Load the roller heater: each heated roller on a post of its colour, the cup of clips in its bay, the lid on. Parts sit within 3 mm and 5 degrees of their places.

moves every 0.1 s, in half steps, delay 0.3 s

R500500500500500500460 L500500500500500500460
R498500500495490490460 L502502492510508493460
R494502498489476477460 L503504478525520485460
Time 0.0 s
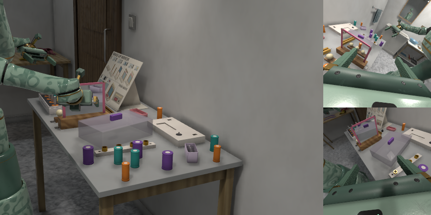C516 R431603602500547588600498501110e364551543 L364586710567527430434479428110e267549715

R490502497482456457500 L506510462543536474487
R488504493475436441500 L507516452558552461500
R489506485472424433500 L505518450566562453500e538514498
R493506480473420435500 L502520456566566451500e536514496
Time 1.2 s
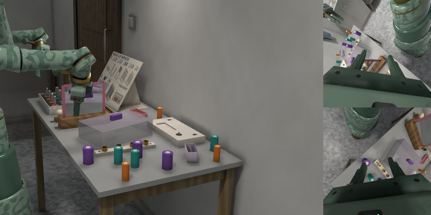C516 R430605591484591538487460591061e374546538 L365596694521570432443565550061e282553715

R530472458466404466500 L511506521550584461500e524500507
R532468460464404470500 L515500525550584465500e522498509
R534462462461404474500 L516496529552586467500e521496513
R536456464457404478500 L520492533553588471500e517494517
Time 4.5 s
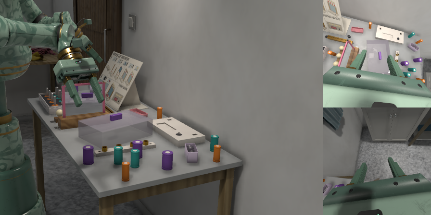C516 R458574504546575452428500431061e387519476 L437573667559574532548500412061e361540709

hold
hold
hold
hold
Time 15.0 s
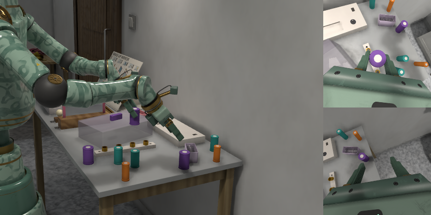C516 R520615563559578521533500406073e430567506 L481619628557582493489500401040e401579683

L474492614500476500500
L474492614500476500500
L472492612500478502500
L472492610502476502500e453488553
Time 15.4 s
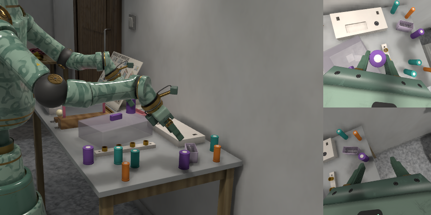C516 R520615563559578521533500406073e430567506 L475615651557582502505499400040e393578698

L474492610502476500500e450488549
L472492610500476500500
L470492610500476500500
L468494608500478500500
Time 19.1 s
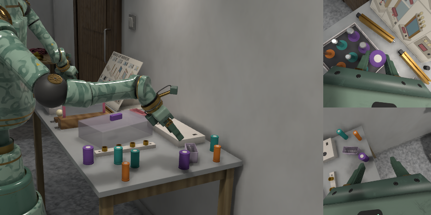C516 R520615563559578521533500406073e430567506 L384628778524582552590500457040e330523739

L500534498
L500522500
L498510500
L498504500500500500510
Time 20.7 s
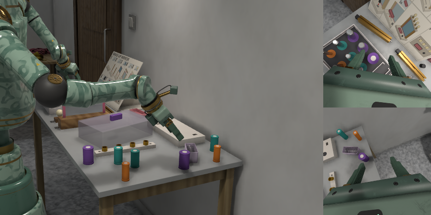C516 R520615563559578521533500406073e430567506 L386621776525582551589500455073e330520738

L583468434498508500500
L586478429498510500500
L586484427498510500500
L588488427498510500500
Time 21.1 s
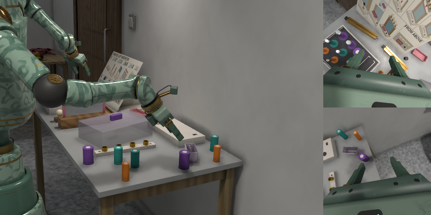C516 R520615563559578521533500406073e430567506 L401608764526584548587501451073e330515738

L588492427498512500500e548616494
L588494429498512502500
L586492427500514500500
L582492424500516500500
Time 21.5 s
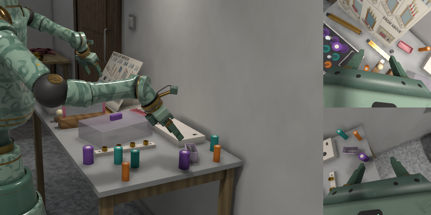C516 R520615563559578521533500406073e430567506 L420606748529585544583500445073e335535739

L576492418500516500500
L569492410498516500500
L561494405498518500500
L553494401500522500500
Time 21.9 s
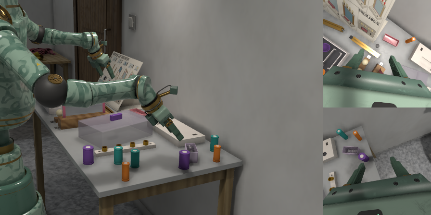C516 R520615563559578521533500406073e430567506 L438604732533586540577501436073e350555735

L541496398500524500500
L530498392500524500500
L520498387498526498500
L510498387498526498500
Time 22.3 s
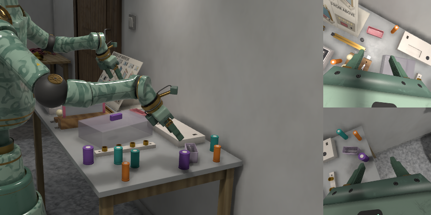C516 R520615563559578521533500406073e430567506 L451603711537586534567501425073e366566727

L500498386500528500500
L492500386500530500500e530528458
L484500387500532498500e524530459
L480500387500534498500e522526459
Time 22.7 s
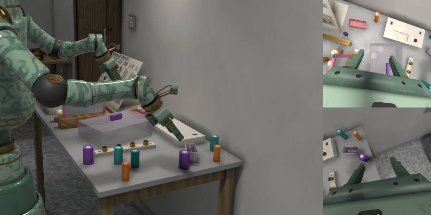C516 R520615563559578521533500406073e430567506 L455603687543586526551500414073e376571719

L478500387500534498500
L478502385500536498500
L478502387500536498500
L478500387500538498500
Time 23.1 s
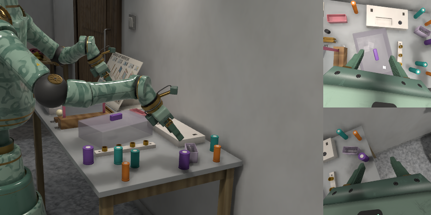C516 R520615563559578521533500406073e430567506 L453603663549586515529500404073e383577710

L478500387498538498500
L478502387498538498500
L478506387500538496500e521516443
L476512387498538496500e517516443
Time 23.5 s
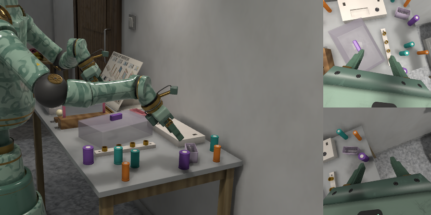C516 R520615563559578521533500406073e430567506 L448604638553585501502501400073e389581700

L476526391498538498500e513512449
L479538397498538498500
L481556407498538496500
L482572419498538496500
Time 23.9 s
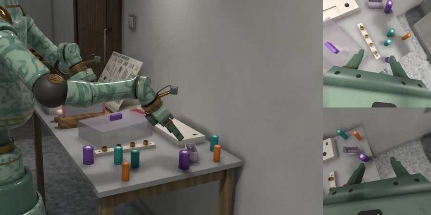C516 R520615563559578521533500406073e430567506 L444606613553584486474500403073e394584687

L485582443496534498500
L490584462496532498500
L495570482498524498500
L498550494498516498500
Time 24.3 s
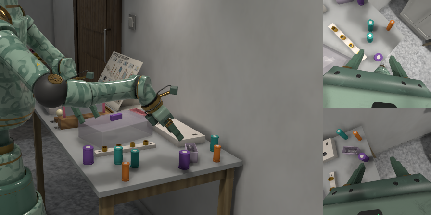C516 R520615563559578521533500406073e430567506 L440619594548583471448501415073e395585679

L500526500
hold
hold
hold
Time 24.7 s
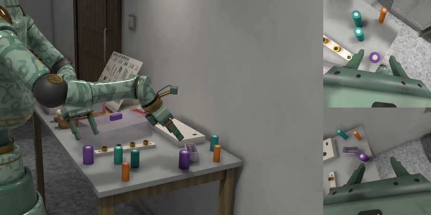C516 R520615563559578521533500406073e430567506 L439633590544582463435500424073e394586679

hold
L498500500e518482505
Le540460508
Le550448507
L498502502e550446503
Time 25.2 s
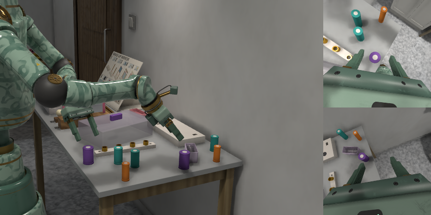C516 R520615563559578521533500406073e430567506 L439633590544582463435500424073e394586680

Le548442497
L498500502500502502500e534456496
Le516478497
hold
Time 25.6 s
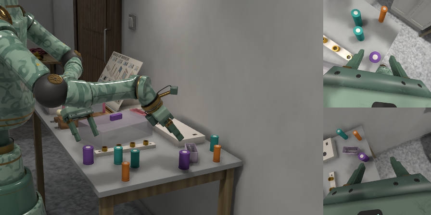C516 R520615563559578521533500406073e430567506 L439633590544581463436500424073e404576681

hold
L506518496502500500500
L510538493
L508554494
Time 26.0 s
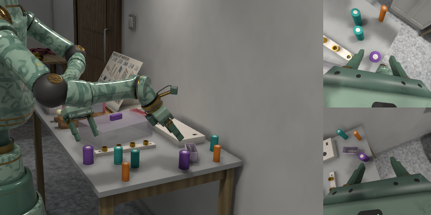C516 R520615563559578521533500406073e430567506 L439633590544582462435500424073e408571681

L504558498
L502548500
L500534500500500500476
L500518500
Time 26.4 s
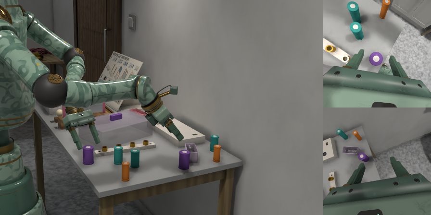C516 R520615563559578521533500406073e430567506 L441642589543582463435500424073e407573678

L498508500
L498502500
hold
L500500500500500500486
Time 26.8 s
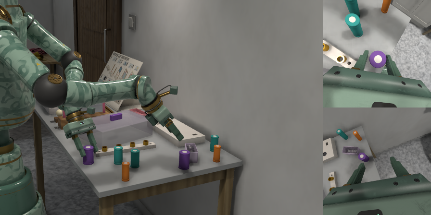C516 R520615563559578521533500406073e430567506 L441649589543582463435500424049e405576675

hold
hold
hold
L500494500500500500493
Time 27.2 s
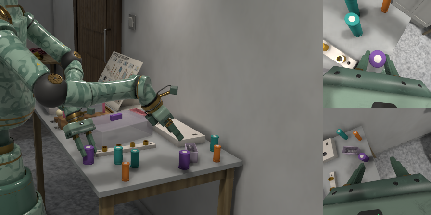C516 R520615563559578521533500406073e430567506 L441649589543582463435500424040e405577675

L500474500
L500446502500496500504
L500418508500488500500
L501400516500480500500
L504396534500476500500
L509404552500474500500
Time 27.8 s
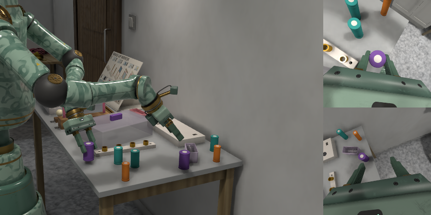C516 R520615563559578521533500406073e430567506 L441643589544582464436500423040e406575677

L514416571500474500500
L517432587502472500500
L517448599502472500500
L518464607502472500500e474480573
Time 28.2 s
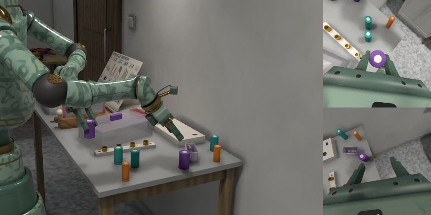C516 R520615563559578521533500406073e430567506 L442622596549582471449500414040e409568684

L518476613500470500500
L518486615500470500500
L520490615500470500500
L520494613502470500500
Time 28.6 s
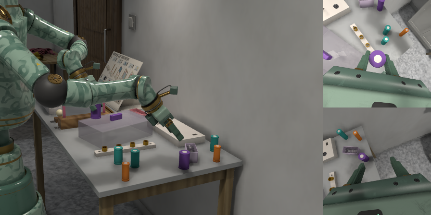C516 R520615563559578521533500406073e430567506 L445610616554582482467500406040e406562698

L518496615502470500500
L518496615500470500500
L518494613500470500500
L518494613502470500500
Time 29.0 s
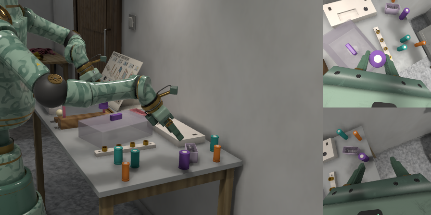C516 R520615563559578521533500406073e430567506 L449608641557582494489500401040e396557713

L518494615502470500500
L514494615500472500500
L508496614500472500500
L502496614500472498500
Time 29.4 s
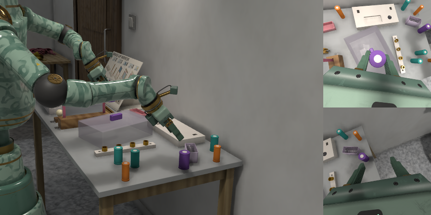C516 R520615563559578521533500406073e430567506 L453607666557582507511500401040e386552724

L494496612502472498500
L486496613502474500500
L474498612500474500500
L466500610500474500500
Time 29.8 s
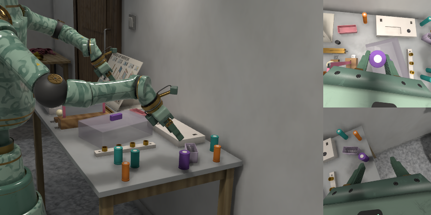C516 R520615563559578521533500406073e430567506 L455606691554582518531500405040e375548732

L457502606500474500500
L449502601500476500500
L441502597500476500500
L433502594502476500500
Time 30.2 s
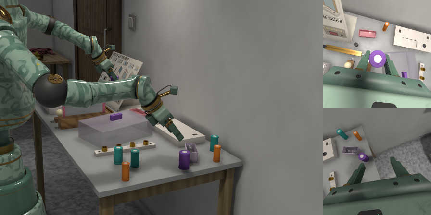C516 R520615563559578521533500406073e430567506 L450606715550582529549500413040e363543737

L426506588502478500500
L424506584500478500500
L422506582500478502500
L420506582500480502500
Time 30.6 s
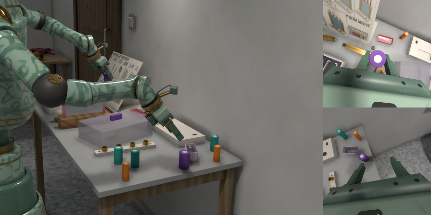C516 R520615563559578521533500406073e430567506 L437607736544582537564500423040e349538739

L420506580500480500500
L420504582500480500500
L420504580500482500500
L420504582500482500500
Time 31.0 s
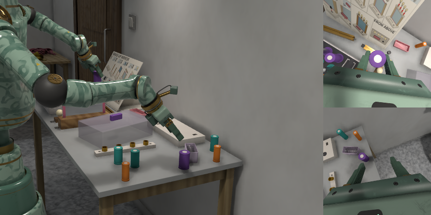C516 R520615563559578521533500406073e430567506 L420608754538582544575501434040e335532739

L422506580500482500500e461482490
L420506582500482500500e465490490
L422508580502482500500e474492491
L420510580502482500500e486490495
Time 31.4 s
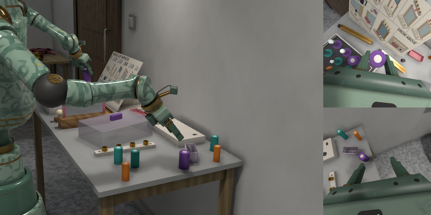C516 R520615563559578521533500406073e430567506 L403609772531582548584500445040e325525738

L422516580500484500500
L424520578500486500500
L430530572500486500500
L439540561500488502500
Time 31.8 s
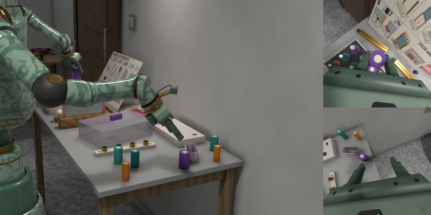C516 R520615563559578521533500406073e430567506 L386611789525581552590500457040e320523736

L460540540502490502500
L479536521
L492522506500496500500
hold
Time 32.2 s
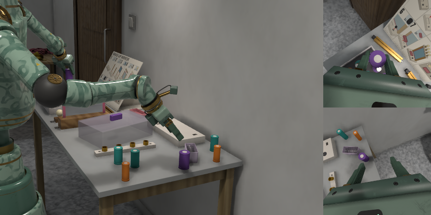C516 R520615563559578521533500406073e430567506 L371618805520582554594500466040e322524737

hold
hold
hold
L500510498
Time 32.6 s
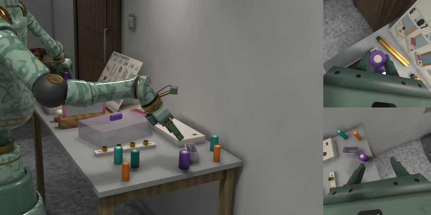C516 R520615563559578521533500406073e430567506 L368623807518582555595500469040e325527738

L500520498
L500524498
L502522498
L500526498
L498532500
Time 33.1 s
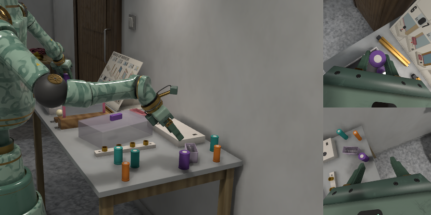C516 R520615563559578521533500406073e430567506 L368625807518582555595500469040e326528738

L500540500
L500542498
L498532498
L498520500
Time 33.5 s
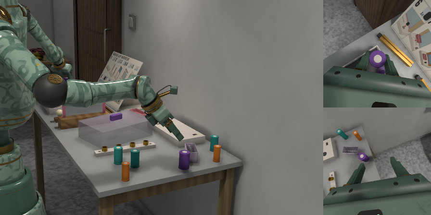C516 R520615563559578521533500406073e430567506 L368631807518582555595500469040e330532739

L498510500
L500504500500500500510
L500502500500500500507
L500496498
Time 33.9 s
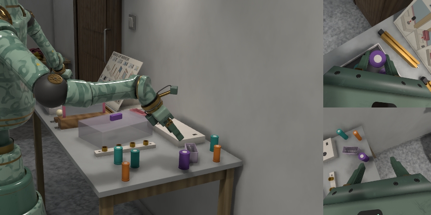C516 R520615563559578521533500406073e430567506 L368639807518582555595500469040e334537739

L500474498
L500446498
L507422490500502500500
L517410477498504500519
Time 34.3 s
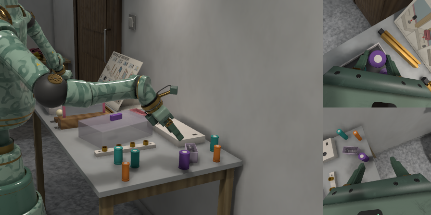C516 R520615563559578521533500406073e430567506 L368639807518582555595500469047e334537739

L532416454496506500500e447454487
L547430433496506502500e457466486
L554446421496506502500e471480489
L558454419494506500500e482488493
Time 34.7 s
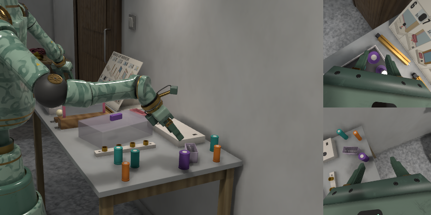C516 R520615563559578521533500406073e430567506 L370624805518582555595500468062e326527738

L562460415494508500500
L564466413496508502500
L561472411496508502500
L561474411496508502500
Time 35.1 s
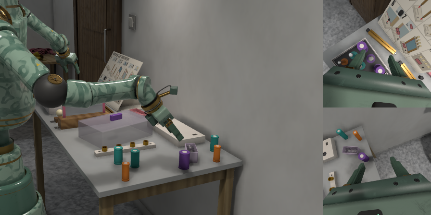C516 R520615563559578521533500406073e430567506 L381611789520584551593500464066e318522735

L561476409496510500500
L559478407496510500500
L555480405496510502500
L553482405496512502500
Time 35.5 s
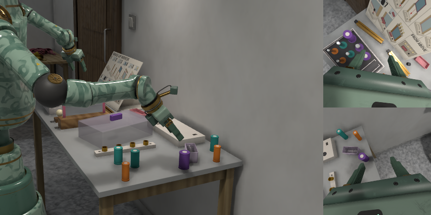C516 R520615563559578521533500406073e430567507 L394605771521585548591501459066e320522736

L553484403496514502500
L551488403496514502500
L549490399498514500500
L547492397498516500500
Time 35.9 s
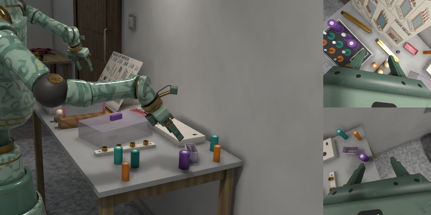C516 R520615563559578521533500406073e430567507 L407600750524587544587500451066e327526738

L545494398498518502500
L543496398498518502500e580532498
L541498396498520500500e582528494
L539500396500520500500
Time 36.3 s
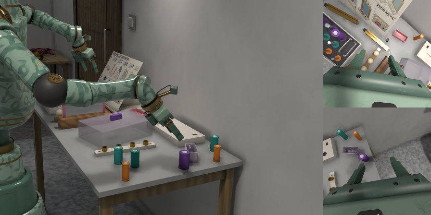C516 R520615563559578521533500406073e430567507 L418598729528588539581500442066e340533740

L537502394500522500500
L537502394500522500500
L535502394500524500500
L536502392500526500500
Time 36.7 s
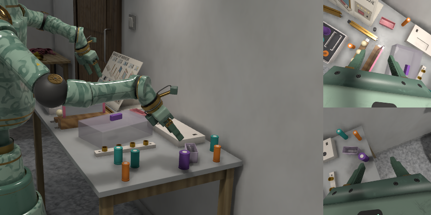C516 R520615563559578521533500406073e430567506 L427598706532588534572500431066e358540738

L537502394500526498500
L535504394500528498500
L535502394500530498500
L537502394500530498500
